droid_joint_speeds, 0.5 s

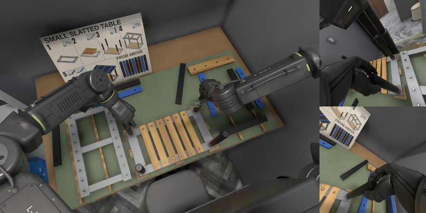R joints 109 44 -132 133 43 -74 120, 444 -180 202, 0 0 -100, 95 -31 0, 23, tips 13 19 105, 21 55 106, 5 55 105, -9 36 47, -18 35 43. L joints 98 36 -119 89 136 -75 -110, 442 139 201, -1 0 -100, 84 55 -1, 23, tips 11 -19 105, 21 -55 105, 5 -54 105, -9 -36 47, -18 -36 43. Torso joints 851. Base. Camera 211 103 847, 35 -15 -92, -35 -94 2

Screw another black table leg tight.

[-0.01, 0.50, 0.05, -0.32, 0.96, 1.32, -2.94, 0.65, 0.000, 0.003, 0.000, -0.001, 0.008, 0.001, 0.000, 0.010, 0.000, 0.002, -0.005, 0.012, 0.001, -0.005, 0.010, 0.23, 0.43, -0.26, 0.61, -0.40, 1.17, 1.66, 0.66, 0.003, -0.002, 0.000, -0.002, -0.006, 0.000, 0.001, -0.005, 0.001, 0.000, 0.006, 0.008, -0.001, 0.002, 0.006, -0.002, 0.000, 0.000, 0.000]
